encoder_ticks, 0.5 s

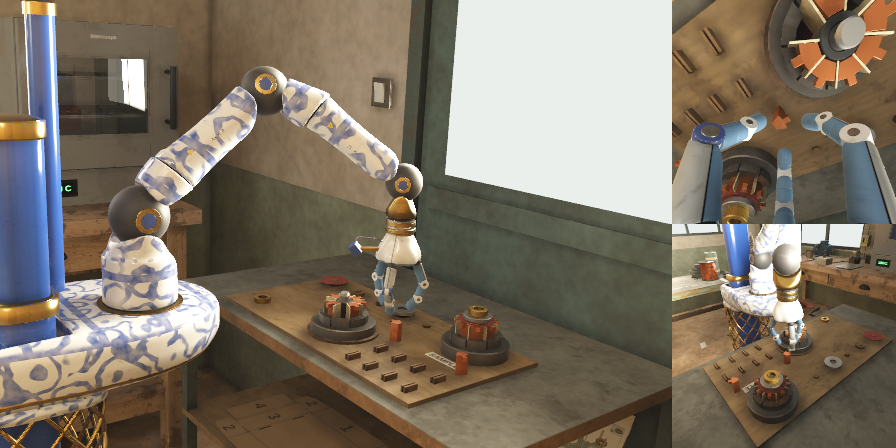R joints 4 41 -33 92 26 55 -77, 510 -228 88, 0 1 -100, 86 52 0, 47, tips 0 -31 146, 27 16 147, -27 16 146. Torso joints 531. Base. Camera -487 -1284 583, 60 76 -23, 79 -61 5
2098,2520,1678,3097,2347,2669,1169,47,0,-31,146,27,16,147,-27,16,146,531,0,0,2048

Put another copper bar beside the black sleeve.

2104,2536,1686,3098,2353,2646,1165,47,0,-31,146,26,15,147,-28,16,146,531,0,0,2048
